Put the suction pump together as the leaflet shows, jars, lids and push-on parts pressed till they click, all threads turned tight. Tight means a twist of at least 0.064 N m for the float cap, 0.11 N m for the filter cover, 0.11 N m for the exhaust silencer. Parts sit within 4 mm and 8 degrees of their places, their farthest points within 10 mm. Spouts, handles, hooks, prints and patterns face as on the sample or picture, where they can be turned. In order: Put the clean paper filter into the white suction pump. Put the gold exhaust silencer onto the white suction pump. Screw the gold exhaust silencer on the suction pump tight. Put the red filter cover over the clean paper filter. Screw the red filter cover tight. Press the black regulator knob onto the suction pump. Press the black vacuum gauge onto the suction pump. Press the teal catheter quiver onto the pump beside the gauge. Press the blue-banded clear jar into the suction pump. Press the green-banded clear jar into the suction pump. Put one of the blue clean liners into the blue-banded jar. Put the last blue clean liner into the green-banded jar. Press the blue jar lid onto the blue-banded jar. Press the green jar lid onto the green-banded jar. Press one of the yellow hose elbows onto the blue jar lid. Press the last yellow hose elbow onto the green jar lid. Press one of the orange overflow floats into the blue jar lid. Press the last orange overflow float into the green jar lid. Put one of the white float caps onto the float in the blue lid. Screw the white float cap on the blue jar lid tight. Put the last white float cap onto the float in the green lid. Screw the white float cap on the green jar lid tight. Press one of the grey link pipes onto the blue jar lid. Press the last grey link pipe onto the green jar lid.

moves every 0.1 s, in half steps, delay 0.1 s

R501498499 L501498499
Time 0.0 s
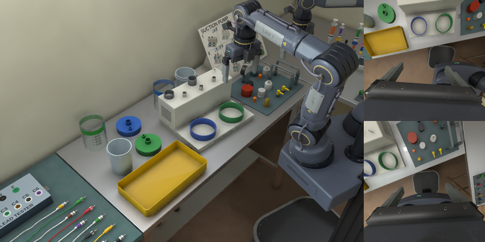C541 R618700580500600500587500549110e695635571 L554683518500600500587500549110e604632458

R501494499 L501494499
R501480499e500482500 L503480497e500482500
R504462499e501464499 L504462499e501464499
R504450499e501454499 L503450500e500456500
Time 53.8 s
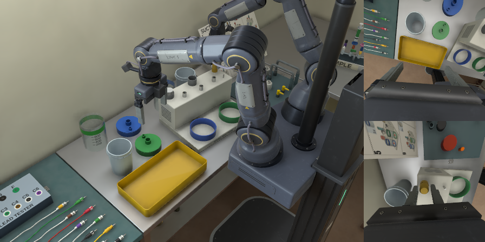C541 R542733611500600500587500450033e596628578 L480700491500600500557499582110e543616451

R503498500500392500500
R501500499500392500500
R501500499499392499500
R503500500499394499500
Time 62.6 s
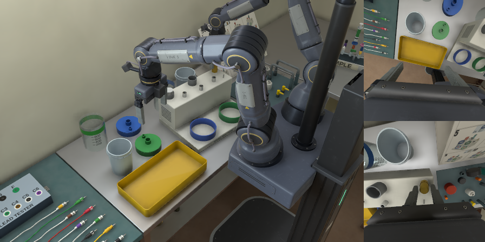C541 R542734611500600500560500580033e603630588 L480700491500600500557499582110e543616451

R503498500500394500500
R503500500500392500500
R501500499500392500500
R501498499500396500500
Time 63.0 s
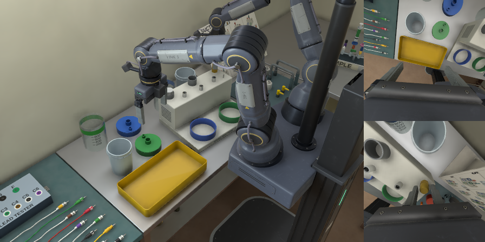C541 R542734611500600500485500599033e606633593 L480700491500600500557499582110e543616451

R501498499500394500500
R503500500500392500500
R503500500500394500500
R503498500500418500500
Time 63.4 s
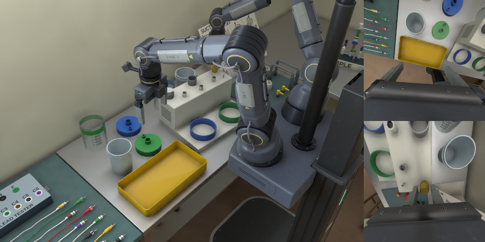C541 R542734611500600500419500558033e609636598 L480700491500600500557499582110e543616451

R501498499500460500500
hold
hold
R503498500500502500495
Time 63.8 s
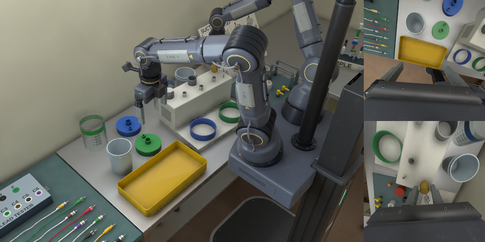C541 R542734611500600500410500543033e609636599 L480700491500600500557499582110e543616451

hold
hold
hold
R503500500499500501495
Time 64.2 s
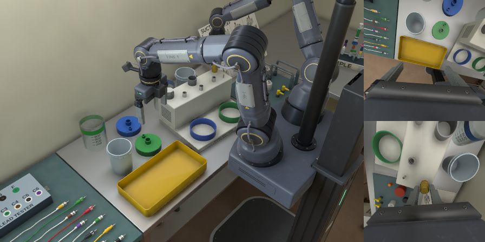C541 R542734611500600500410500544028e610636599 L480700491500600500557499582110e543616451

hold
R503500500500500500495
hold
R503500500500500500495
hold
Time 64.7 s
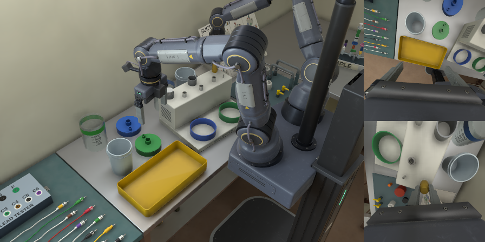C541 R542734611500600499410500543023e610636599 L480700491500600500557499582110e543616451

R503500500500524500500
R503500500500566500500
R504500498501596499500
R504500498501606499500
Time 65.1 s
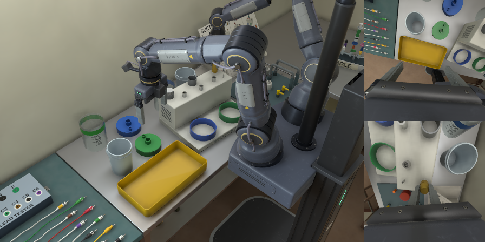C541 R542734611500600500436500577023e608635596 L480700491500600500557499582110e543616451

R504502498500604500500
R504502498500606500500
R504500498500606500500
R504500498500606500500
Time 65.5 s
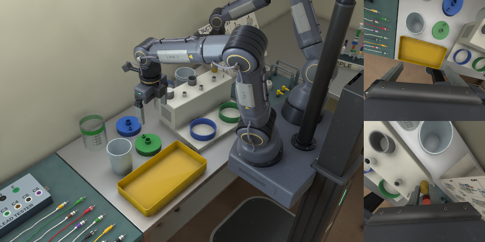C541 R542734611500600500510500599023e605632591 L480700491500600500557499582110e543616451

R504502498500606500500
R504502498499608499500
R504502498499604499500
R503502497500604500500
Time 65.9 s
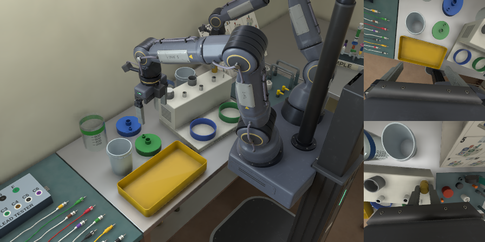C541 R542734611500600500578500563023e602630586 L480700491500600500557499582110e543616451

R503502497500608500500
R503502497500608500500
R503502497500608500500
R503502497500608500500
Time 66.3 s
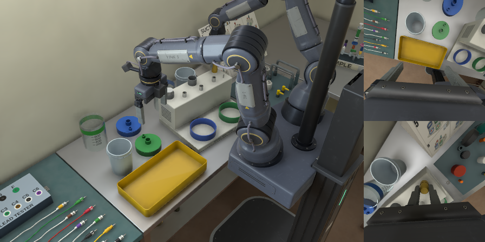C541 R542734611500600500599500488023e597628579 L480700491500600500557499582110e543616451

R503502497500606500500e482500478
R503502497500606500500
R503502497500606500500
R503502497500606500500
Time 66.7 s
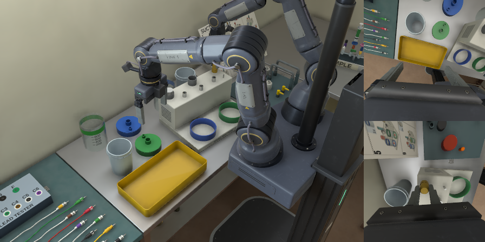C541 R542734611500600500561500421023e593628574 L480700491500600500557499582110e543616451

R503500497500608500500
R504500498500608500500
R504500498500608500500
R503500497500610500500
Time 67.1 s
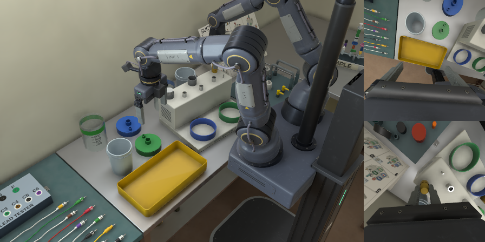C541 R542734611500600500486500401024e588628567 L480700491500600500557499582110e543616451

R501500499500586500500e471510466
R501500499500540500500
hold
hold
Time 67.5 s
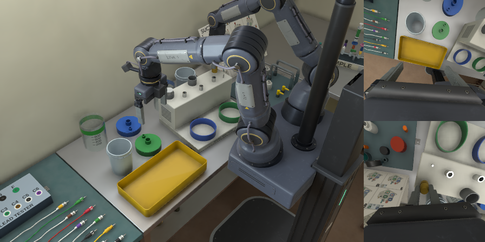C541 R542734611501600500450500414023e584630562 L480700491500600500557499582110e543616451

R501500499500500500513
hold
hold
hold
hold
